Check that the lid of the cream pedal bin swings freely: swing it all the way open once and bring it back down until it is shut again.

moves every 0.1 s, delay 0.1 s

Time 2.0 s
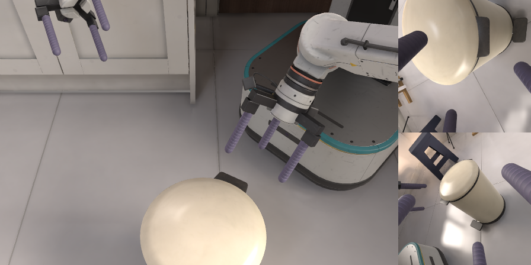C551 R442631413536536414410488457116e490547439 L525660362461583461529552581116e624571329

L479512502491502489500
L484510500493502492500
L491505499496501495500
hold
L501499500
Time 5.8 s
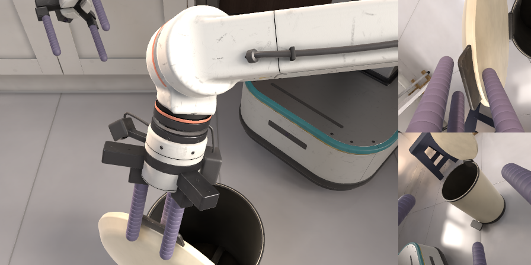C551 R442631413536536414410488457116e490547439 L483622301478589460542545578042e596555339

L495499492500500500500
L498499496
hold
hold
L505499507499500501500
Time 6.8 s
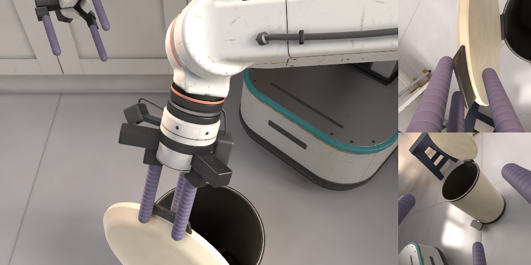C551 R442631413536535414410488457116e490547439 L488623311476587457542549577042e600553337

L522511538498500501500e514502494
L521514537498500501514
L520519536498500501500
L518520534498500501531
L518524532498500501500
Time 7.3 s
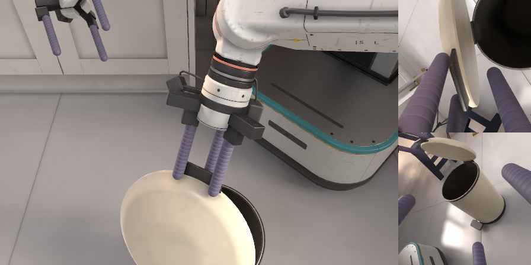C551 R442631413536535414410488457116e490547439 L499631331474585454541553574066e608553334

L517528529497500501515
L515533526497500501500
L513536523498500501514e492521501
L511538520498500501500
L509539517498500502513
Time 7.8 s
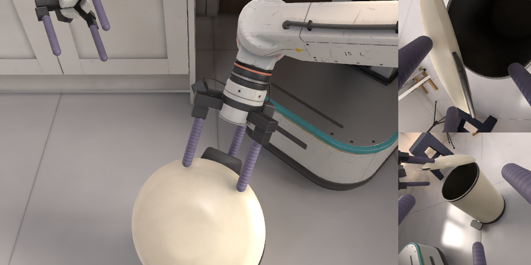C551 R442631413536536414410488457116e490547439 L508648346472582449539558572103e606559334

L507541512498500502500
L505542509498500501500
L504539507498500501500
L503534504498500501500
L502526502498500501500e496522504
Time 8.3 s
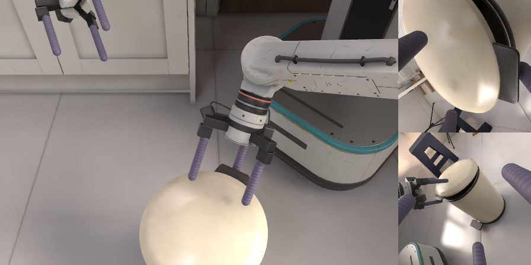C551 R442631413536536414410488457116e490547439 L510671352470579446538562569116e600571336

L501518501e498517503
L501512501
L501507501
L501504501
hold
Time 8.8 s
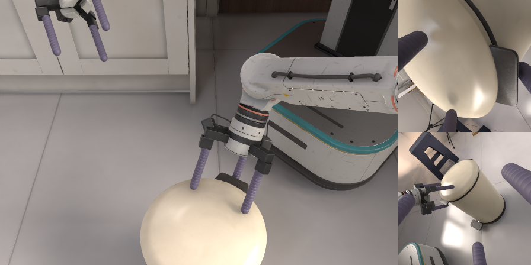C551 R442631413536536414410488457116e490547439 L511680352470578445537563568116e598579338

hold
hold
L504498507
L508495514
L511486520501500499500
L513476522503500498500
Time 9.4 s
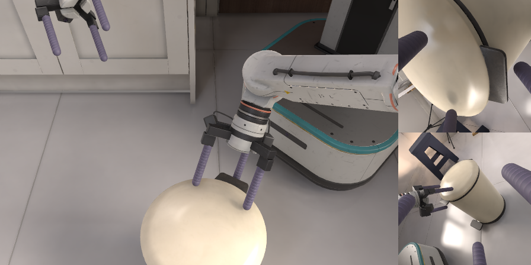C551 R442631413536536414410488457116e490547439 L513679355470578445537563568116e597578338

L513467522505500498500
L511461519506500497500
L508462516506500496500
L507468512506500496500e509486495
L504480507
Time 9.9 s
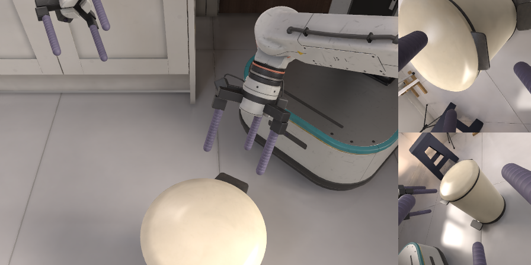C551 R442631413536535414410488457116e490547439 L519662366473584452540555573116e600567336

L502493502
hold
hold
hold
hold
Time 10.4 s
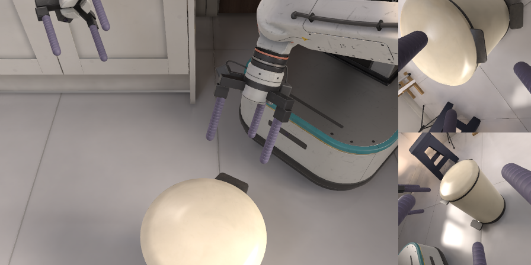C551 R442631413536536414410488457116e490547439 L519657368475586455541552575116e602565335

hold
hold
hold
hold
hold
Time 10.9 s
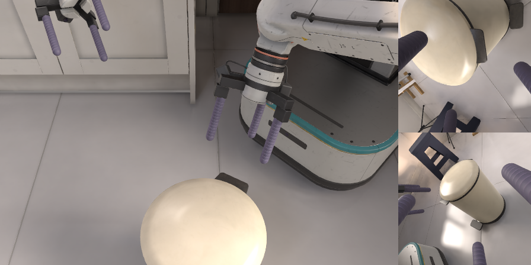C551 R442631413536536414410488457116e490547439 L520657368475586455541552575116e602565335

done
